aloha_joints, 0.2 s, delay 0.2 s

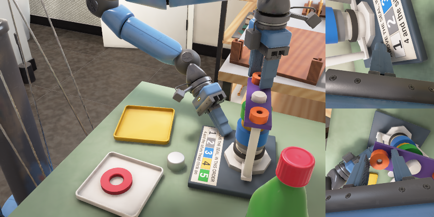R joints -18 53 43 0 -96 168, 678 -24 1054, 0 0 -100, 49 -87 0, 45. L joints -14 14 58 54 -30 24, 617 -16 876, 61 -57 -54, -40 37 -84, 0. Torso joints 806. Base. Camera 644 -693 1418, -23 78 -58, 96 28 -1
[-0.252, 0.248, 1.014, 0.938, -0.525, 0.413, 0.00, -0.307, 0.923, 0.746, 0.004, -1.668, 2.935, 0.48, 0.806, 0.000, 0.000, 0.000]

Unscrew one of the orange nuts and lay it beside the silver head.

[-0.257, 0.270, 0.958, 0.940, -0.512, 0.402, 0.00, -0.304, 0.946, 0.695, 0.005, -1.649, 2.914, 0.00, 0.805, 0.000, 0.000, 0.000]
